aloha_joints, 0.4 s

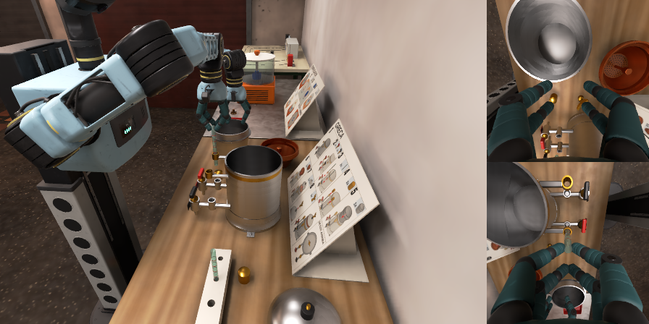R joints 121 2 -97 97 -59 82 91, 328 87 286, -1 -1 -100, -100 0 1, 7, tips 19 -11 130, 19 12 130, -19 6 130, -19 -5 130. L joints 128 85 -124 129 -86 90 42, 363 321 201, 0 0 -100, 100 -1 0, 44, tips 19 30 131, 19 -30 131, -19 -30 131, -19 30 131. Torso joints 652. Base. Camera 492 -646 634, -9 83 -55, 100 10 -2
[2.232, 1.480, -2.171, 2.247, -1.493, 1.575, 0.741, 0.39, 0.019, 0.030, 0.131, 0.019, -0.030, 0.131, -0.019, -0.030, 0.131, -0.019, 0.030, 0.131, 2.113, 0.031, -1.694, 1.690, -1.029, 1.424, 1.585, 0.06, 0.019, -0.011, 0.130, 0.019, 0.012, 0.130, -0.019, 0.006, 0.130, -0.019, -0.005, 0.130, 0.652, 0.000, 0.000, 0.000]

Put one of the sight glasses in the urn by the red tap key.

[2.232, 1.481, -2.171, 2.248, -1.493, 1.575, 0.741, 0.39, 0.019, 0.030, 0.132, 0.019, -0.030, 0.131, -0.019, -0.030, 0.131, -0.019, 0.030, 0.131, 2.036, 0.011, -1.793, 1.750, -1.126, 1.299, 1.626, 0.00, 0.019, -0.003, 0.127, 0.019, -0.003, 0.124, -0.019, -0.007, 0.123, -0.019, 0.011, 0.123, 0.652, 0.000, 0.000, 0.000]
